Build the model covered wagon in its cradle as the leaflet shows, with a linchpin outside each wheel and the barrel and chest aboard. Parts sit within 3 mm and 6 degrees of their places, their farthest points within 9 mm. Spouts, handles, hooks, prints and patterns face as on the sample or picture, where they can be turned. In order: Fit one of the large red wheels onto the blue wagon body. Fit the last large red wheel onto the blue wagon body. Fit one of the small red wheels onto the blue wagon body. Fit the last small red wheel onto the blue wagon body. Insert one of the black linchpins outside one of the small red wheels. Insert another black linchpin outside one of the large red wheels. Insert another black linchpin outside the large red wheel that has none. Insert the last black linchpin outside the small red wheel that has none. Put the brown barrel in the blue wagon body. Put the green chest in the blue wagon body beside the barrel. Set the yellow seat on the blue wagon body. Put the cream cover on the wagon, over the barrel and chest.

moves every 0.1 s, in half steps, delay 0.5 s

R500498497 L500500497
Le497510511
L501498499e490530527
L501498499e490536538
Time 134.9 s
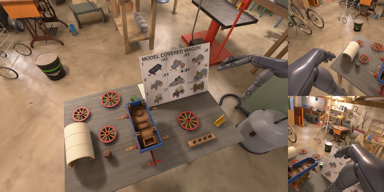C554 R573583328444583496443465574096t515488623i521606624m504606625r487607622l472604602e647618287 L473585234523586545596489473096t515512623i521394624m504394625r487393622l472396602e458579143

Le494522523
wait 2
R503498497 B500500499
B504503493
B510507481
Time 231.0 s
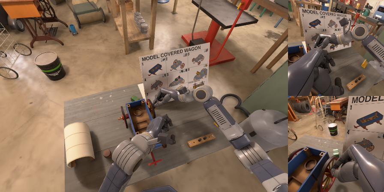C554 R516651348437571469455500589000t515540624i517551625m506544570r490540562l479539556e606641282 L531631305577564505506500400020t516478607i517429608m506457574r490460566l478461560e460657234

Rt501526488i504475487m500500497r500501498l500501498
Ri505475487r500500497
Rm500500497r500501497l500501498
R500500497m500501498l500501498
R500476497499500499500m500501498r499501498
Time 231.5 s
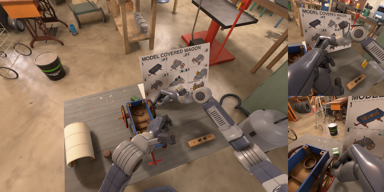C554 R516653348437571469455499589000t517540624i518551625m506544568r490541561l479540555e606642282 L531631305577564505506500400020t516478607i517429608m506457574r490460566l478461560e460657234

R499450499
R499440499l500500499
R500450497500500500500
R500472497
hold
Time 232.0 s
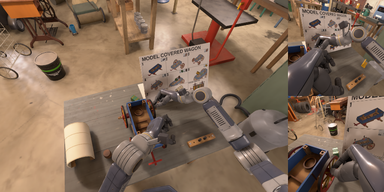C554 R516652348437571468455500589000t516541624i517550625m506545564r490542557l478542552e606641283 L531631305577564505506500400020t516478607i517429608m506457574r490460566l478461560e460657234

hold
R500500497
Lt500500501i499498503
Rt503524489i505477488 Lt501506509i498491511
Rt503523488 Lt502518516i498478516
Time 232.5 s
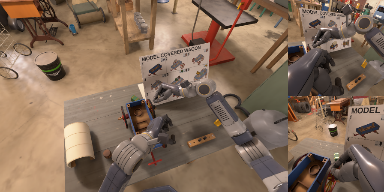C554 R516641349437571468455500589000t515541624i517550625m506545563r490543556l478542551e606637286 L531631305577564505506500400020t516478607i517429608m506457574r490460566l478461560e460657234

Ri505478488 Lt500527515i499472512
Rt502521488 Lt499527507i501478504
Ri505479489 Lt498515500i501490499
Rt502520489 Lt498507498i500497499
Rt502519489i505480489
hold
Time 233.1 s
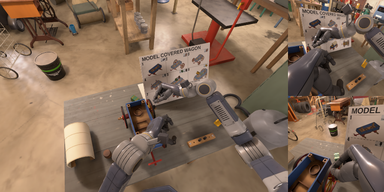C554 R516641348437571468455500589000t515542623i517550625m506545563r490543556l478542551e606637286 L531631305577564505506500400041t518490620i514411623m506457574r490460566l478461560e460657234

R500490497500502500500t502515491i505484491 L508506500t500490501i500511501
R500468497501508499500t500498498i502503500m500499503r500500502l501499501 L528520503t500483501i500516501
R501448496501512496500t499472502i499530504m500499504r500498507l501498505e508478517 L551536506t500485501i500515501
R501434496501516496500t499463502i499536504m500499506r500498509l501498508e510470524 L572548510t500488500i500513500
R501438496501516496500t500468502i499535502e506472523 L581558513t500487500i500513500
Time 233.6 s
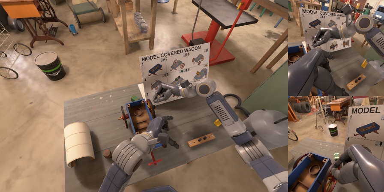C554 R516641348437571468455500589000t515541622i517550624m506545563r490543556l478542551e606637286 L531631305577564505506500400071t515512623i515395624m506457574r490460566l478461560e460657234

R500460497501512496500t500485500i499516499m500500506r500499503 L579566514t500487500i500512500
R497480497501508499500t500497500i499505499m500500505r500500501 L576572511501498499500t500495500i500504500
Ri500499499l500500501 L568576508t500502500i500501500
R500496497500502500500t500502500i500498499 L558574504t500498500i500502500
Ri500498499 L544560501
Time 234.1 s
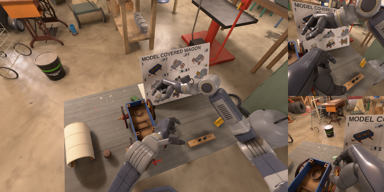C554 R516630348436573475464501593035t514512623i516581628m506544569r490540564l479539557e608632290 L544640307577564504506500400041t515492624i515416625m506457574r490460566l478461560e466659233

L528540500t500499500
Rt500501501i499499500 L511518500t500491499i501510499m500500498r500500499l500500499
Ri500499500 L503504500t500497500i500502500m499500500r500500501l501500500
Rt500501501 Lt500499500i500498500m500500501r500500501e494496508
Rt500501500i500499499 Lt500503500m500500501
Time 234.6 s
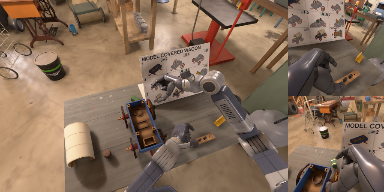C554 R516626348436574479470501595046t515506623i515589626m506543574r490540566l478539560e608631291 L563660310577564505506500400029t515484625i515425625m506457574r490460566l478461560e471660232

hold
Ri500499500
Rt500501500i500499500 L501504499
L511516500499500501500
L518526501
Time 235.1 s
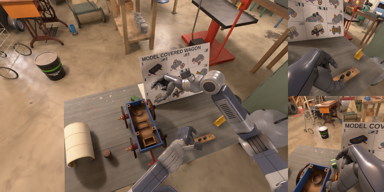C554 R516626348436574479470501595043t515507624i515587626m506544574r490540566l478539560e608631291 L566664310577564505507500400023t515479624i515427625m506457574r490460566l479461559e471660233

L520528500
L518526499
L516520499
L510512499
hold
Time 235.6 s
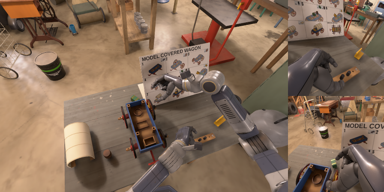C554 R516626348436574479470501595042t515508624i515585626m506544574r490540566l478539560e608631291 L567667310576564505507499400025t515481624i515426625m506457574r490460566l479461560e472659234

hold
Lt500497500i500502500
Lt500495500i500504500
Lt500495500i500504500
Lt500496500i500504500
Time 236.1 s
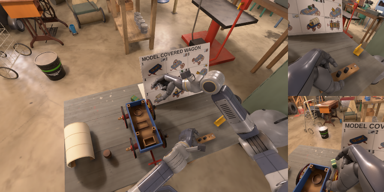C554 R516626348436574479470501595041t515508624i515585625m506544574r490540566l478539560e608631291 L571672311576564505507499400025t515481624i515426625m506457574r490460566l479461560e473659235

Lt500496500i500504500
Li500504500
Lt500497500i500504500
Lt500496500i500504500
Li500504500
Lt500496500i500505500
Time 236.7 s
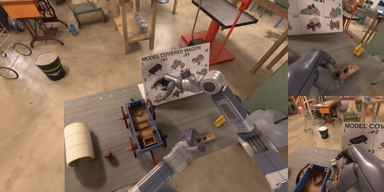C554 R516626348436574479470501595041t515508624i515585625m506544574r490540566l478539560e608631291 L571672311576564505507499400017t515475624i516431625m506457574r490460566l479461560e473659235

Lt500496500i500505500
Li500505500
Lt499496500i500505500
Lt500496500i501505500
Lt500498499i501503499
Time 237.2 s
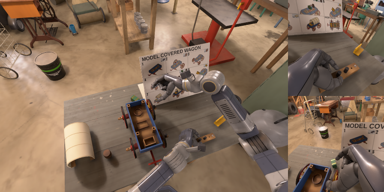C554 R516626348436574479470501595041t515508624i515585625m506544574r490540566l478539560e608631291 L571672311576564505507499400009t515470624i516437625m506457574r490460566l479461560e473659235

Lt501489496i502512495m500500498r500500498l500500499
Lt502480492i503520491m500500497r500500497l500500497
Lt503475490i504523489m500500497r500500497
Lt503476490m500500497r500500497l500500497
Lm500500497r500500497
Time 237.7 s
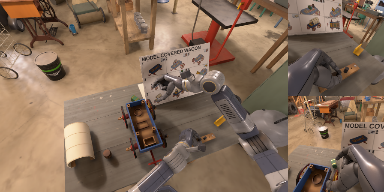C554 R516626348436574479470501595041t515508624i515585625m506544574r490540566l478539560e608631291 L571672311576564505507500400002t515466625i516442626m506457574r490460566l479461560e473659235

Li504523489m500500497r500500497l501499498
Lm500500497r500500497l501499498
hold
Lm500500497r500499497l500500498
L500492497
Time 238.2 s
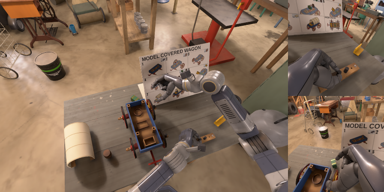C554 R516626348436574479470501595041t515508624i515585625m506544574r490540566l478539560e608631291 L571672311576564505507499400000t515464624i517444625m506456570r490460562l479460556e473659235

L500486497m500500497l500500498
L499480499
L499474499m500499498r499499499l500499499
L497462500501498501500
L492446500500496500500
L475432500500494500500t504477491r500498499e490492521
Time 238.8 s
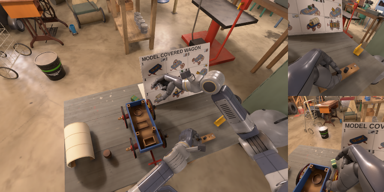C554 R516626348436574479470501595041t515508624i515585625m506544574r490540566l478539560e608631291 L571672311576564505507499400000t515464624i517444625m506456565r491459558l479460552e473659236

L451426501500492500500e484494513
L432428503500490500500e483498500
L421436506500488500500e483500492
L415444506500488500500e484500487
L411450507501488501500e483500486
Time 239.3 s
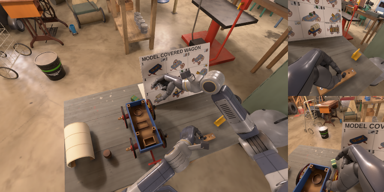C554 R516626348436574479470501595041t515508624i515585625m506544574r490540566l478539560e608631291 L570661311576565506509500400000t515464624i517444625m506455563r490458556l478459551e472658240

L409454508501488501500e482500487
L407458508500490500500e482500487
L405464510500490500500e480498489
L404468511500488500500e480498492
L404470511500488500500e479496493
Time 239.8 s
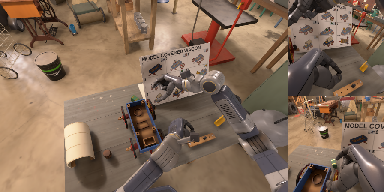C554 R516626348436574479470501595041t515508624i515585625m506544574r490540566l478539560e608631291 L549643313575565515520500402000t516464624i517444625m506455563r490457556l478459551e468658237

L402474510501488501500e476494493
L401478511501488501500
L402482513500488500500
L401488514500488500500
L400492516500490500500
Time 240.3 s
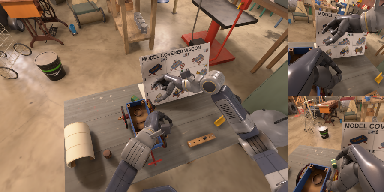C554 R516626348436574479470501595041t515508624i515585625m506544574r490540566l478539560e608631291 L523633317573564523530500405000t516464624i517444625m506455563r490457556l478459551e463657234

L401500517500488500500
L402508518501488501500
L409524523501488501500e490500484
L419544527500488500500e500504480
L449564525500488500500
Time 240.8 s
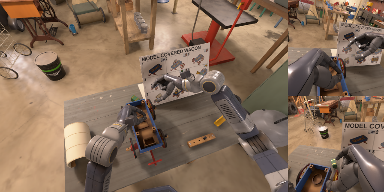C554 R516626348436574479470501595041t515508624i515585625m506544574r490540566l478539560e608631291 L495628321569565532541501409000t516464624i517444625m506455563r490457556l478459551e457656231

L483578523500488500500
L508574517501490501500
L520558511501494501500
L516532504
L507510501
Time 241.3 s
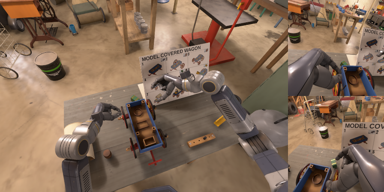C554 R516626348436574479470501595041t515508624i515585625m506544574r490540566l478539560e608631291 L470635328565565539551501414000t516464624i517444625m506455563r490457556l478459551e458657227

hold
hold
L500500497
L499502496
hold
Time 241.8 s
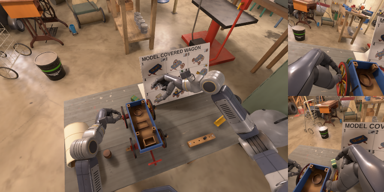C554 R516626348436574479470501595041t515508624i515585625m506544574r490540566l478539560e608631291 L471650332563565543556502417000t516464624i517444625m506455563r490457556l478459551e467660222

hold
hold
L501500499
L501502499
L501506499
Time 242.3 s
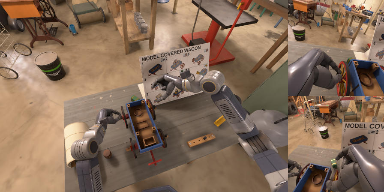C554 R516626348436574479470501595041t515508624i515585625m506544574r490540566l478539560e608631291 L471651332563565543556501417000t516464624i517444625m506455563r490457556l478459551e467660222

L500508497
L500508497
Lt505477490
hold
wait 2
L503502497
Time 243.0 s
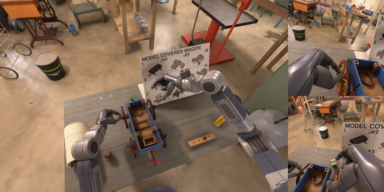C554 R516626348436574479470501595041t515508624i515585625m506544574r490540566l478539560e608631291 L471653332563565543556502417000t516464624i517444625m506455563r490457556l478459551e468661221

L503506497
L501510499
L501510499t502477491
L501510499
L501512499
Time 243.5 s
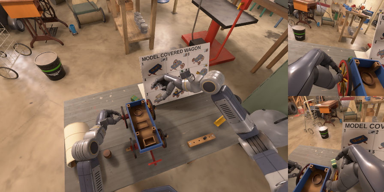C554 R516626348436574479470501595041t515508624i515585625m506544574r490540566l478539560e608631291 L471653332563565543556502417000t518464624i517444625m506455563r490457556l478459551e469661221

L501514499
L503512497
L503508497
hold
hold
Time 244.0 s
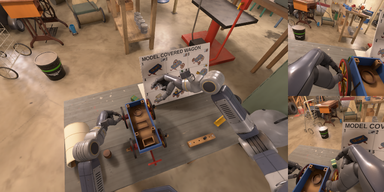C554 R516626348436574479470501595041t515508624i515585625m506544574r490540566l478539560e608631291 L471655332563565544556502417000t518464624i517444625m506455563r490457556l478459551e470661220

L503496497t501488496i502512495
L503490497t500499500i500501500
L503490497t500501500i499499500
L499494496t500503500i499498500
L490490490t500504499i500497499
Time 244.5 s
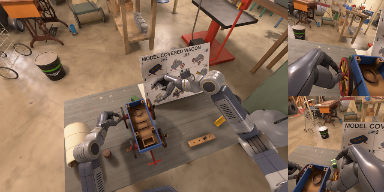C554 R516626348436574479470501595041t515508624i515585625m506544574r490540566l478539560e608631291 L471657332563564544556502417000t518464624i517444625m506455563r490457556l478459551e471661220

L479482484t500505500i500495500m500500502r500501502l500501502
L470478479t499504500i499495500m500503504r500503503l501503503
L472478477m500501507r500501505l500502505
L483486486t498501500m500500504r500501503l500501503
L494494494i499499500m500500503r500500502l500500502
